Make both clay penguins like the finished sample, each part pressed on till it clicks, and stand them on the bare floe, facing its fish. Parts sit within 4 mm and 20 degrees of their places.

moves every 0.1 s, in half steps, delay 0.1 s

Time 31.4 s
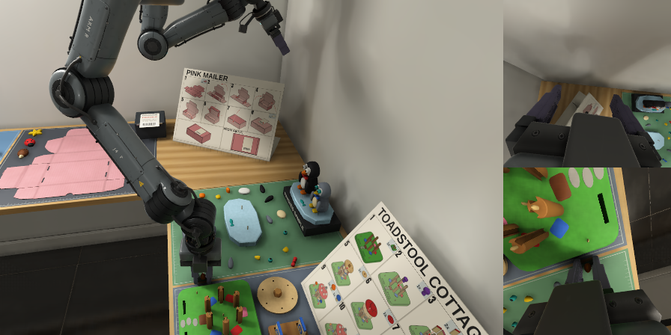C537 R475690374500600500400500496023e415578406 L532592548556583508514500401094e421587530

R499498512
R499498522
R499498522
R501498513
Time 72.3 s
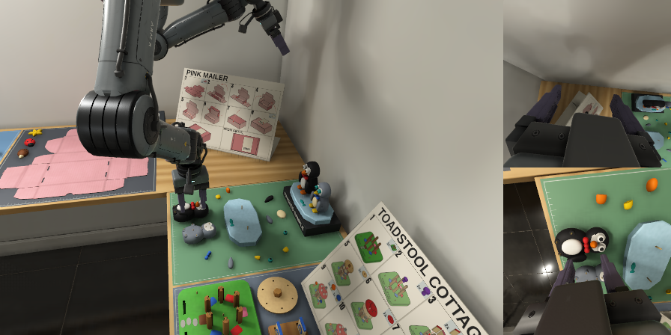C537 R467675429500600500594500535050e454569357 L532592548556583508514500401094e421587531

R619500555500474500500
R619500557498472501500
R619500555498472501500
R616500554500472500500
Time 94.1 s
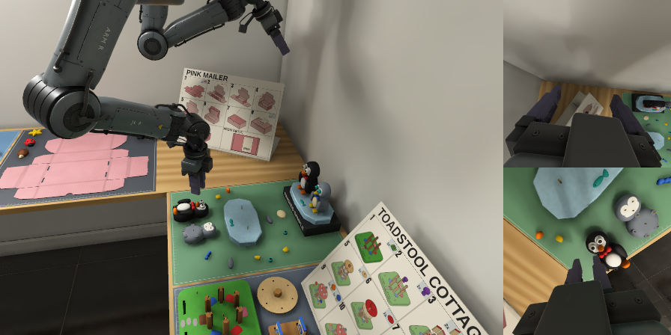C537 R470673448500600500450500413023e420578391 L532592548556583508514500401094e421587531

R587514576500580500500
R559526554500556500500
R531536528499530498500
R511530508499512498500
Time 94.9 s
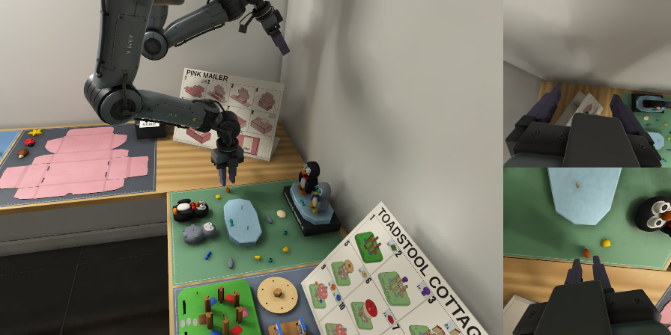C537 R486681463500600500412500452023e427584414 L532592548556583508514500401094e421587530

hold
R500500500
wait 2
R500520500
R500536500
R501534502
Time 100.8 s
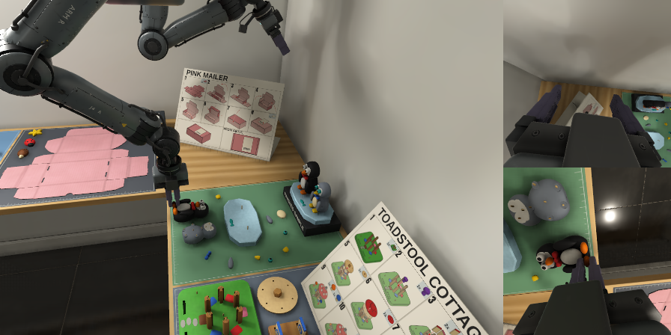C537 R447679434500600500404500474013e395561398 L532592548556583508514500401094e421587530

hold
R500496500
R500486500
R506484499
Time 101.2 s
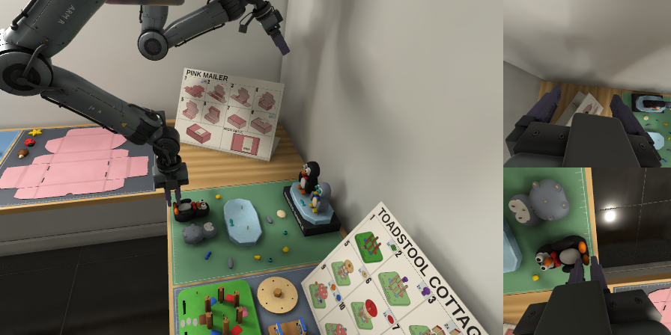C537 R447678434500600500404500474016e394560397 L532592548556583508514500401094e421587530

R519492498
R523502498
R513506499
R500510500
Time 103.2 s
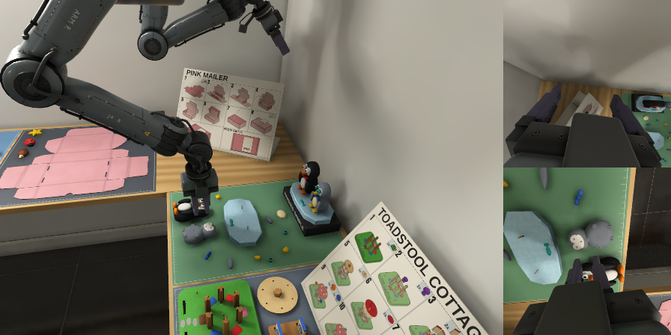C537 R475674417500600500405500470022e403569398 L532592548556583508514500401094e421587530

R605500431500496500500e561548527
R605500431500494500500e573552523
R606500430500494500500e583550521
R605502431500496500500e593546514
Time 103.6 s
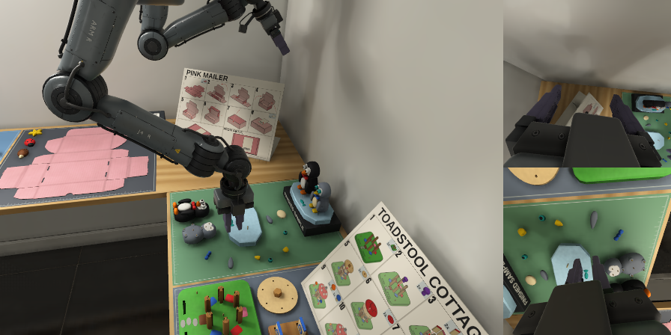C537 R496675404500600500406500467022e414577402 L532593548556583508514500401094e421587531

R599504434500496500500e594538502
R587510441500496500500e588530490
R560520459
R535526475500498500500
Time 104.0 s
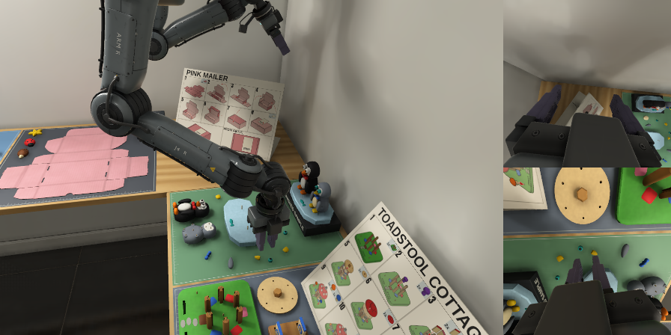C537 R518677390500600500407500464022e437586403 L532592548556583508514500401094e421587531

R514522491
R504514498
R500508500
R500502500
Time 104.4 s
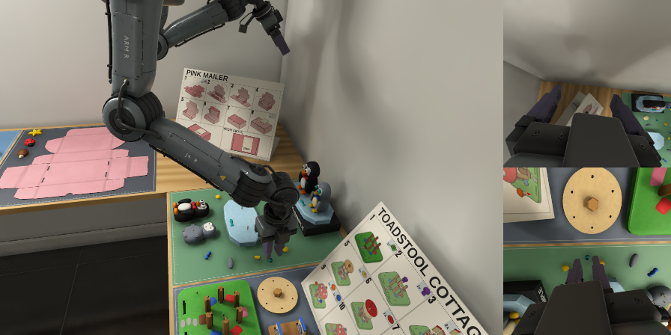C537 R520681388500600500407500463022e441587401 L532592548556583508514500401094e421587531

hold
hold
hold
R502522499
R504544498
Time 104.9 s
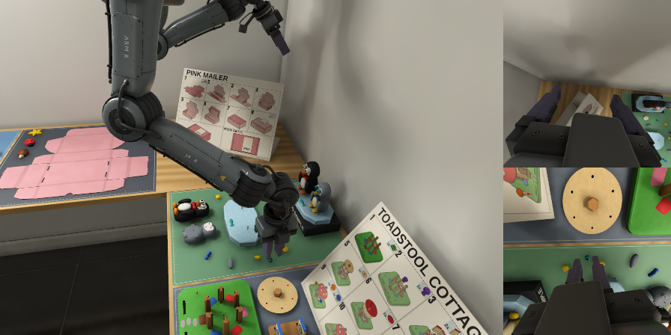C537 R520683388500600500407500463022e441587401 L532592548556583508514500401094e421587530

R503542496
R501528497
R500516500
hold
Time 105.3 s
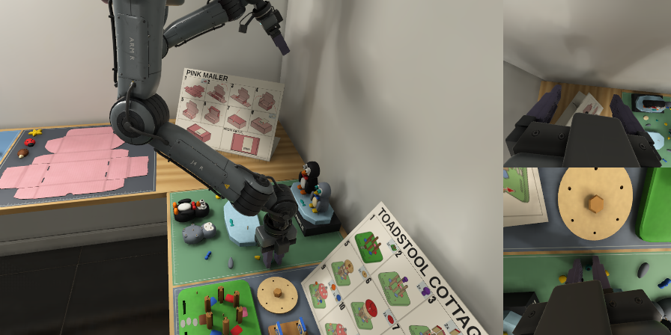C537 R520689388500600500407500463022e445587399 L532592548556583508514500401094e421587531

R500502500
R500500500500500500478
R500500500
hold
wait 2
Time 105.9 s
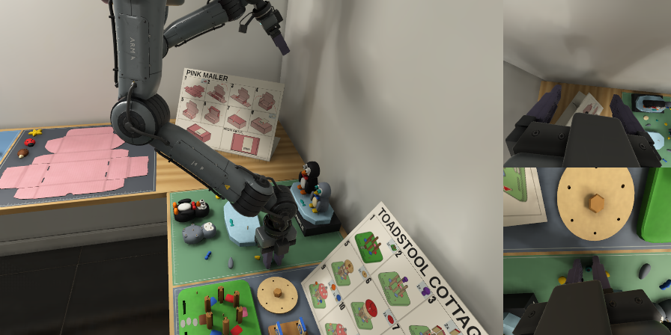C537 R520690388500600500407500463015e445587399 L532592548556583508514500401094e421587530

hold
hold
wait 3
R500486500
R498470501
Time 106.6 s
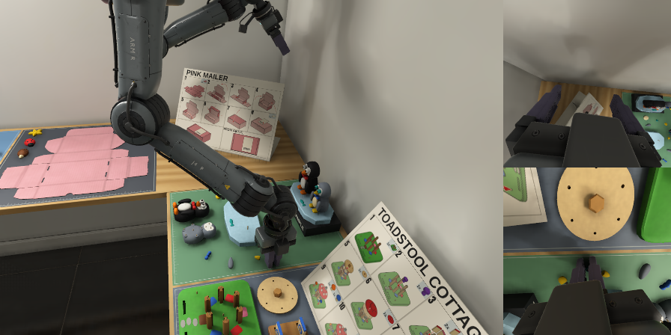C537 R520688388500600500407500463011e444587399 L532592548556583508514500401094e421587530

R487446506
R472430515
R438444533
R407470550e401470511
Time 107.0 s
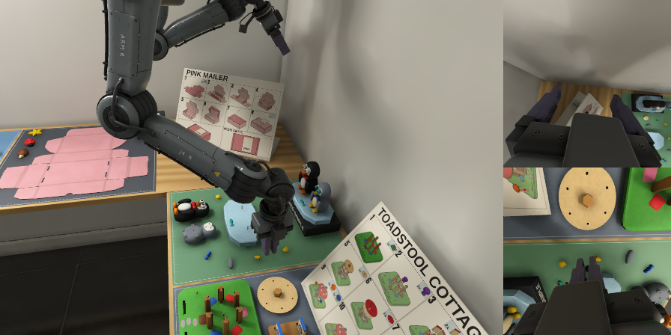C537 R513676392500600500407500463011e432585404 L532592548556583508514500401094e421587530

R390488558e394458495
R389496556e402452489
R398502557500500500500e415450483
R409504551
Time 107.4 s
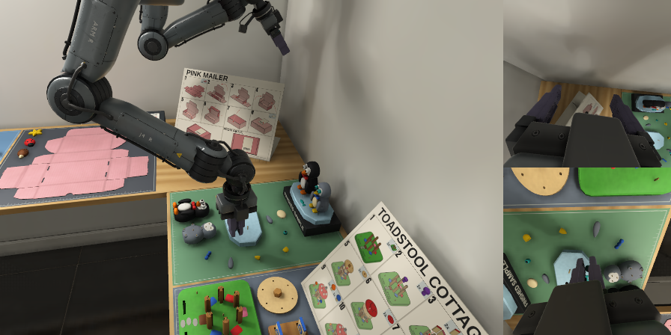C537 R492674403500600500407500463011e415578403 L532592548556583508514500401094e421587530

R431506537
R456508523
R477508513
R490508507
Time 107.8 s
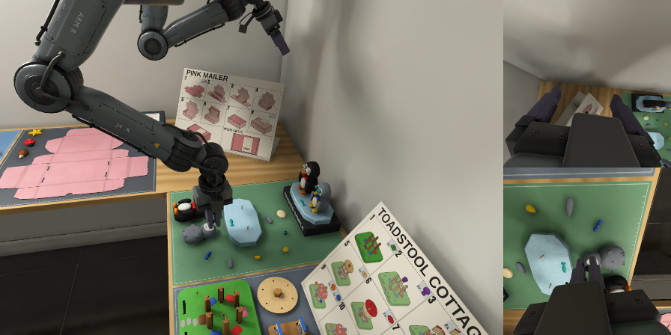C537 R478676410500600500407500463011e404570398 L532592548556583508514500401094e421587530

R497506504
hold
hold
hold
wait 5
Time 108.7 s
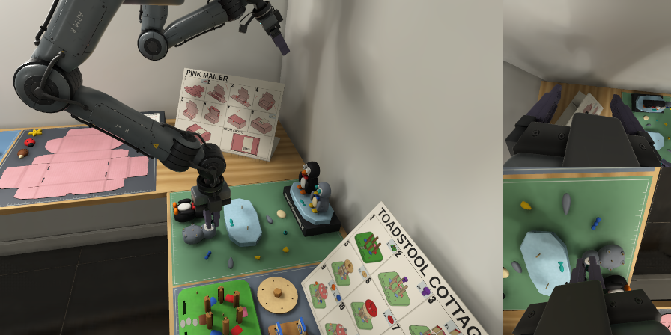C537 R478677410500600500407500463011e404570398 L532592548556583508514500401094e421587530

R499514498
R498526496
R499522498
R500512500
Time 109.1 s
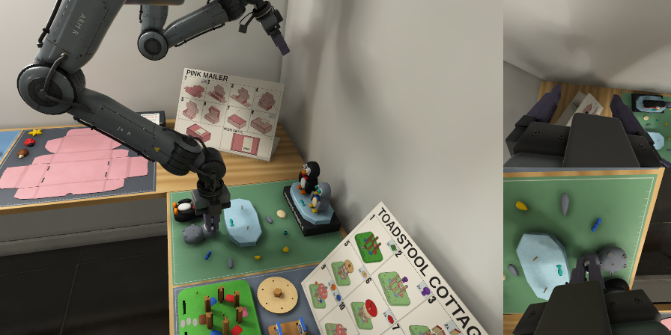C537 R478680410500600500407500463011e406571399 L532592548556583508514500401094e421587530

R500506500
R500506500
R500506500
R500506500
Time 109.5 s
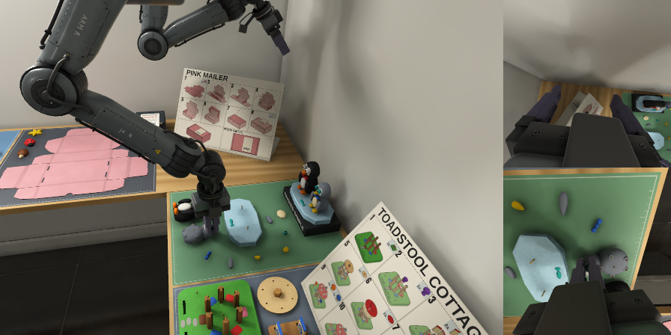C537 R478682410500600500407500463011e407572399 L532592548556583508514500401094e421587530

R500504500
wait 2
R500506500
R500510500
R500512500
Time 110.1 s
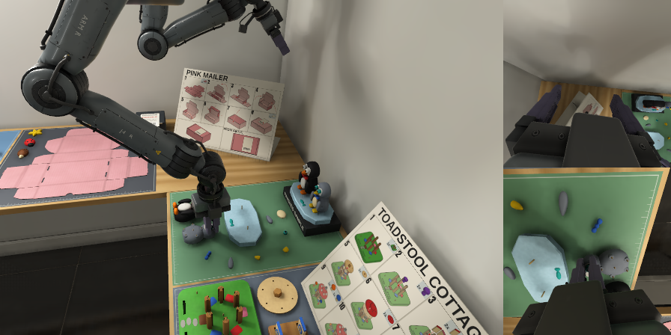C537 R478682410500600500407500463011e407572399 L532592548556583508514500401094e421587530

R500512500
R500514500
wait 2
R500508500
R500502500499500498510
R500502500499500498505
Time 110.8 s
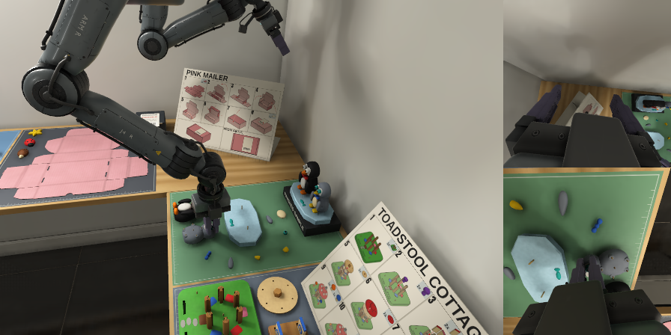C537 R478682410500600500407500463011e407572399 L532593548556583508514500401094e421587530

hold
hold
hold
hold
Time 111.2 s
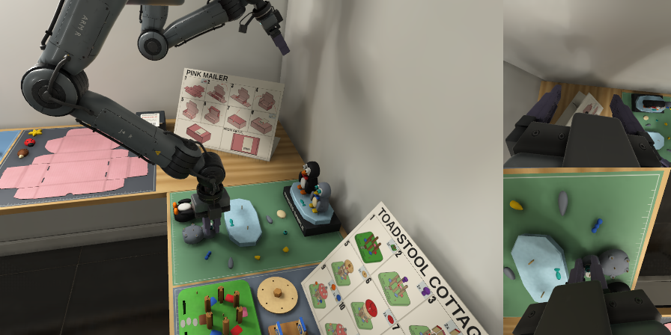C537 R478683410500600500407500463016e407572399 L532592548556583508514500401094e421587530

R500498500
R500486500
R504474500
R533466504e509506500
R570464509500500500505e532524507
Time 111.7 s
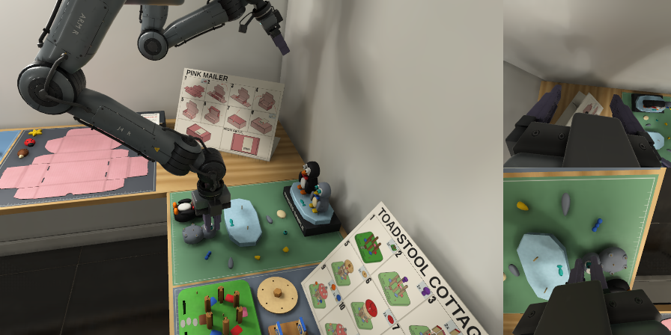C537 R479679410500600500407500463016e406571399 L532592548556583508514500401094e421587530

R605478512e562544515
R620494516e589554520
R627498516e602552520
R627500516e608544518
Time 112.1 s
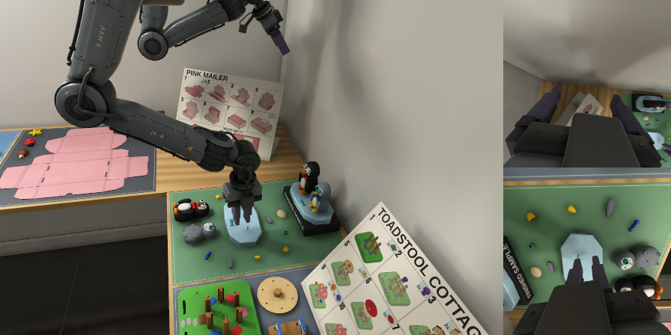C537 R502675413500600500407500463021e418579402 L532592548556583508514500401094e421587531

R621504514
R608508513
R577518508
R542526505
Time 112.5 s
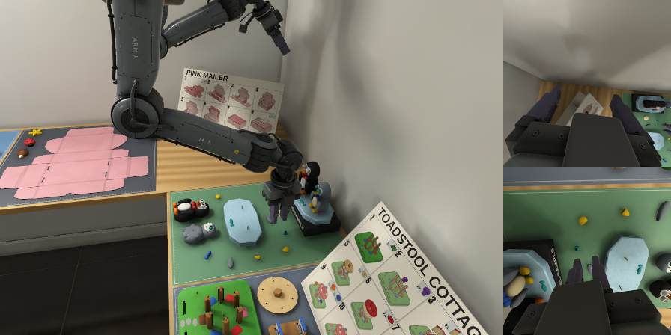C537 R527676417500600500407500463021e442587406 L532592548556583508514500401094e421587531

R516524501
R504516500
hold
R500502500
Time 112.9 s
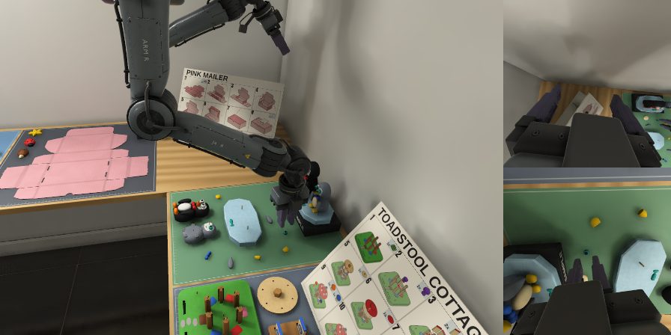C537 R531681417500600500407500463021e449588406 L532592548556583508514500401094e421587530

hold
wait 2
R500522500
R501542502
R501540502
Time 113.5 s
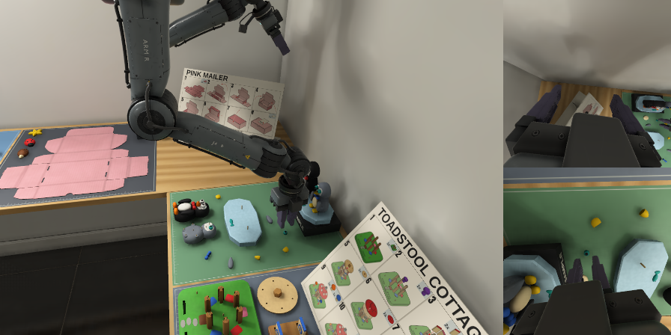C537 R531684417500600500407500463021e452589406 L532592548556583508514500401094e421587530

R500528500
R499518498
R502508499
hold
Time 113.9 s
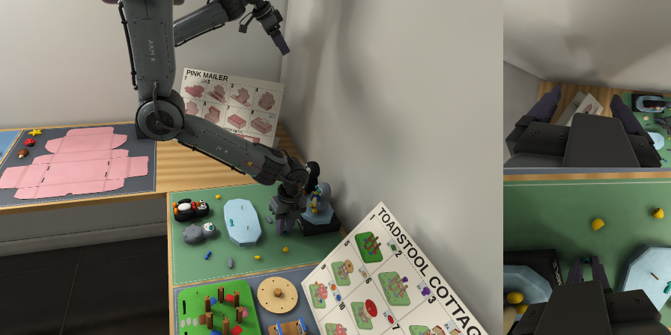C537 R531690417500600500407500463021e454589406 L532592548556583508514500401094e421587530

hold
R498500501500500500479
hold
hold
hold
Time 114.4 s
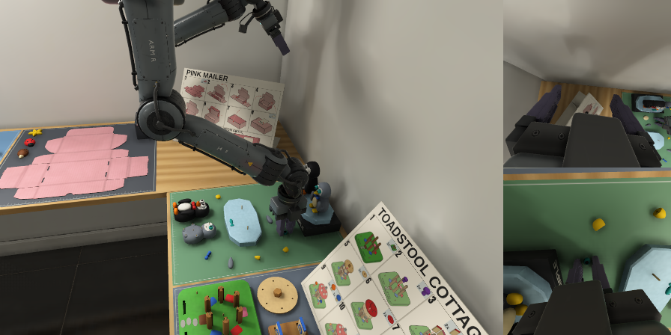C537 R531690417500600500407500463011e454589406 L532592548556583508514500401094e421587530

hold
hold
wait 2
R500486500
R498470501
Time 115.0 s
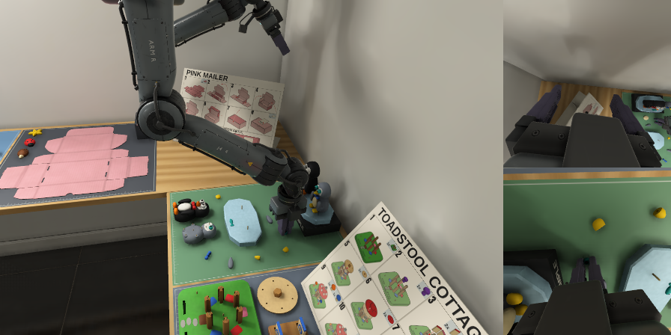C537 R531689417500600500407500463011e453589406 L532592548556583508514500401094e421587530

R489448501
R473432499
R436444501
R400468503e402480484
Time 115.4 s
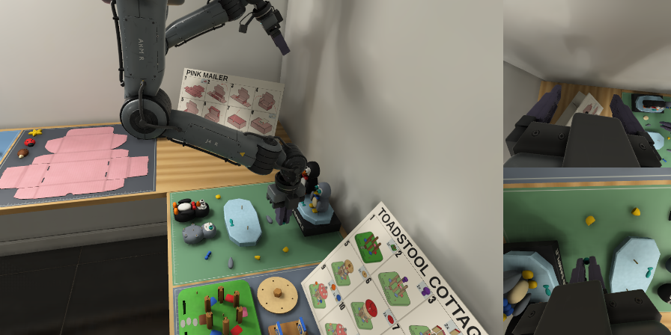C537 R524676417501600500407501463011e441587406 L532592548556583508514500401094e421587530

R380488503e398470475
R380496503e402464475
R382500502e408458474
R383502504e416454471
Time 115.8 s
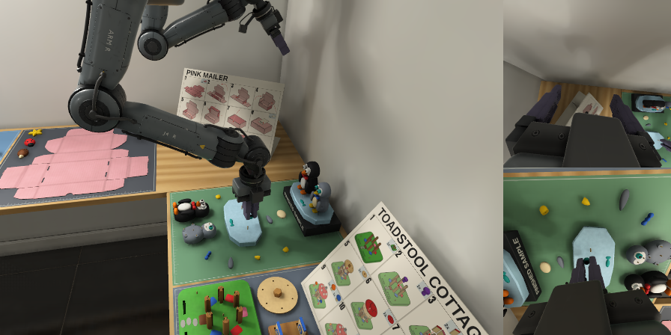C537 R498674418500600500407500463011e419579400 L532592548556583508514500401094e421587530

R391502503e428452470
R406502502e443456474
R432506501e463470482
R457510503e480484490
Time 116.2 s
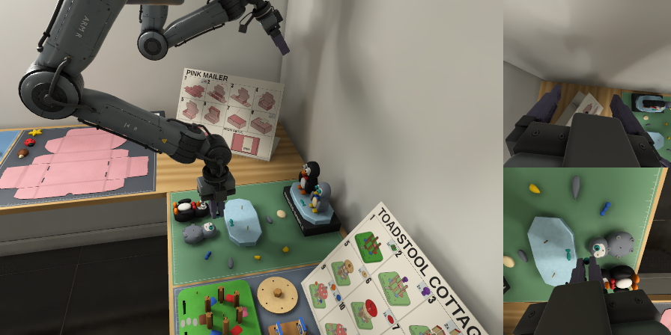C537 R478675418500600500407500463011e406570394 L532593548555583508514500401094e421587530

R478510501e493494494
R489508501
hold
hold
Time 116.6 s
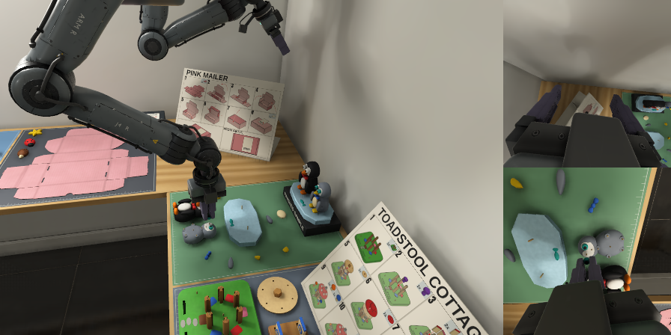C537 R474677418500600500407500463011e405569393 L532592548556583508514500401094e421587530

hold
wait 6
R501514497500502500500
R503526496
R502522499500502500500
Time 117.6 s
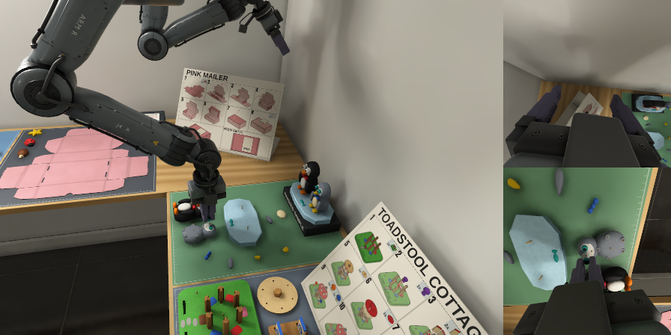C537 R475680418500600500407500464011e406570394 L532592548556583508514500401094e421587531

R501512502
R498508501
R500506500
R500506500
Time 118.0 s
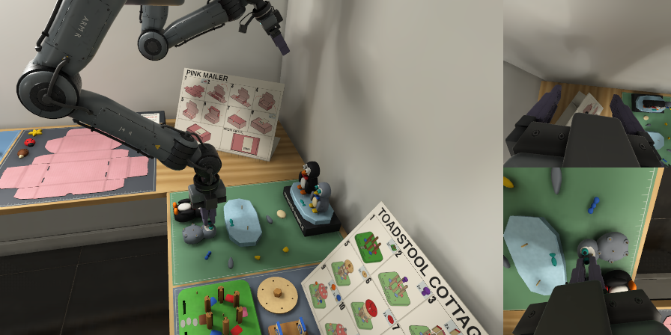C537 R475682418500600500406500465011e407571395 L532592548556583508514500401094e421587531

R500506500
R500504500
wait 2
R500506500
R500510500
R500512500
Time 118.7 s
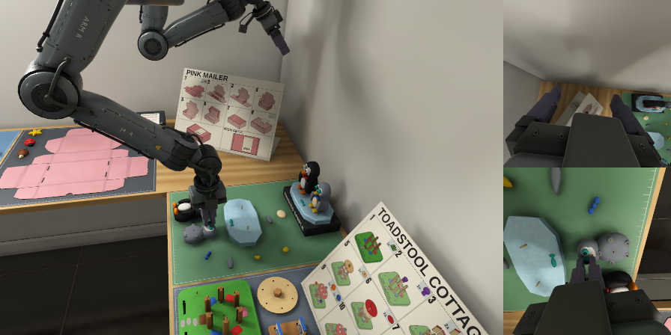C537 R475682418500600500406500465011e407571395 L532592548556583508514500401094e421587530

R500512500
R500514500
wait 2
R500508500
R500502500501500502510
R500502500501500502505
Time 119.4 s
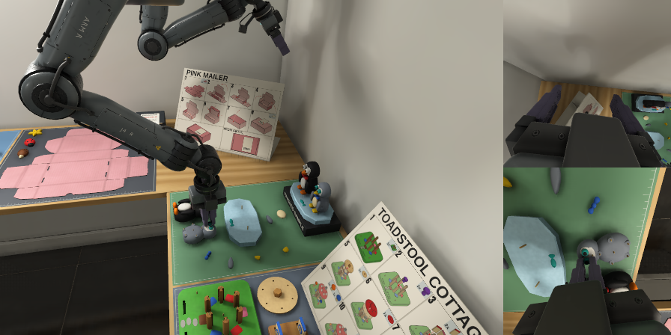C537 R475682418500600500406500465011e407572395 L532593548556583508514500401094e421587530

R500502500500500500500
hold
hold
hold
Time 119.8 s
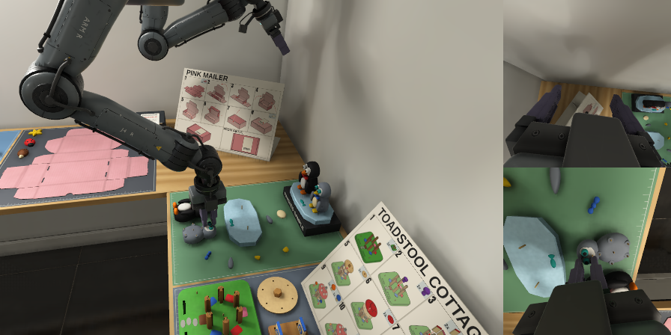C537 R475683418500600500406500465016e407572395 L532592548556583508514500401094e421587530

R500498500
R500486500
R505474496499496498503
R533466476495478489500
R566464452488458479500
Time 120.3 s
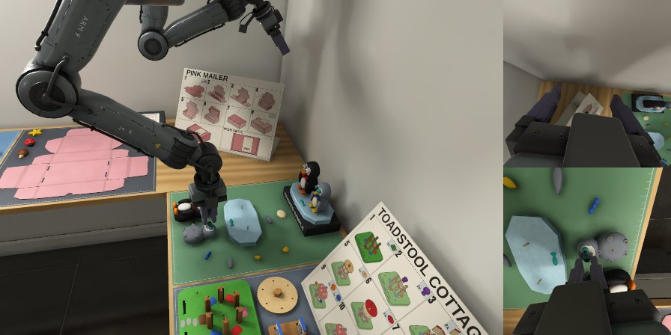C537 R476679417502600499408501461016e407570391 L532592548556583508514500401094e421587530

R596476431480440472500
R610492420475430470500
R614500418470428470500e587494402
R606504424468434473500e585494422
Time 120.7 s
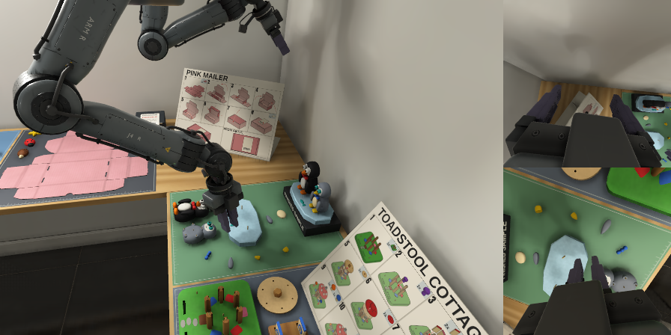C537 R498675402526596490437509423019e422569369 L532592548556583508514500401094e421587530

R576514445473454480500
R545526468483474488500
R518524487493486494500
R506516495
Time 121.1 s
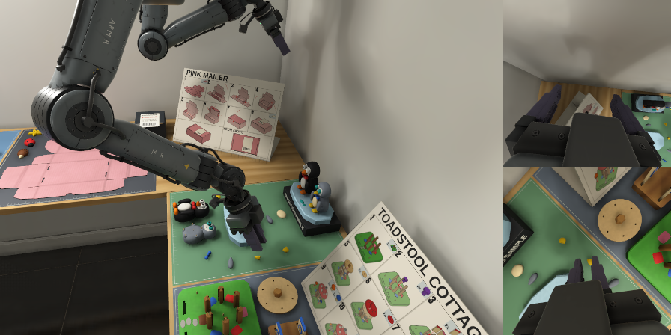C537 R512678391542589484465500406019e432570364 L532592548556583508514500401094e421587531

hold
hold
hold
hold
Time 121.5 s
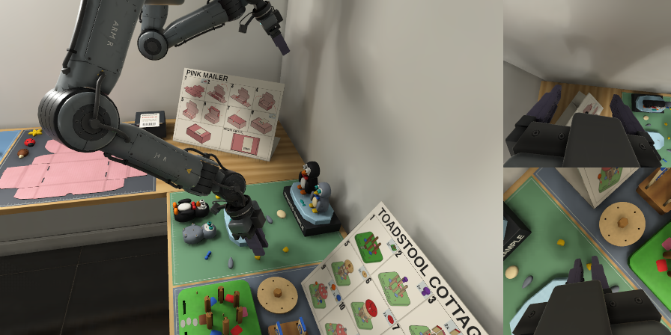C537 R513680391543589485466500406019e432570365 L532592548556583508514500401094e421587530

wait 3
R500522500
R502542499
R503538501
R502526499500500500497
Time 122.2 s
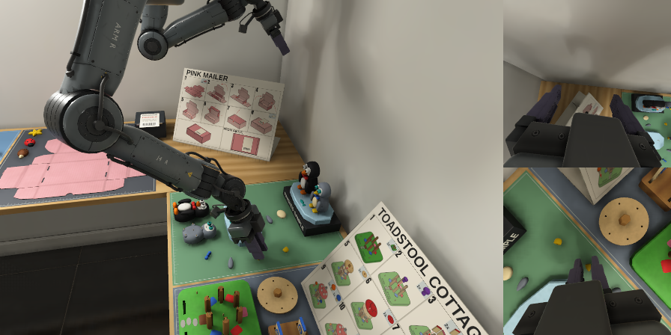C537 R513685391542589485466500406019e434573368 L532592548556583508514500401094e421587531

R500514500500500500496
hold
hold
hold
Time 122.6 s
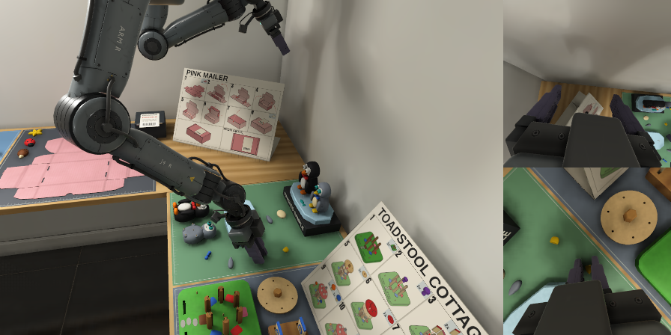C537 R513688391543589485466500406015e435574369 L532592548556583508514500401094e421587530

R499500498498500501497
hold
R500500500500500500497
hold
